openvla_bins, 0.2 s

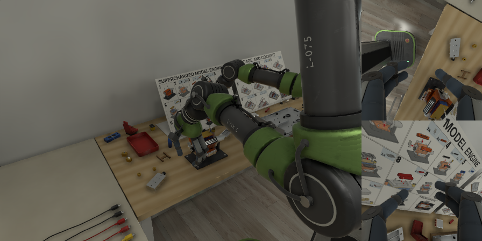R 147 -124 1140, -9 6 99, 54 -83 10, 50, tips 0 -34 145, 12 33 146, -12 34 146. L 24 112 749, 3 87 50, -76 -30 57, 51, tips 0 35 145, 12 -33 147, -12 -34 147. Base. Camera 1421, -3 -87 -50

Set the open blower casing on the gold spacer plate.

145 141 131 107 156 168 102 128 128 128 128 128 128 128 128 128 128 128 128 128 128 128 102 128 128 128 128 128 128 128 128 128 128 128 128
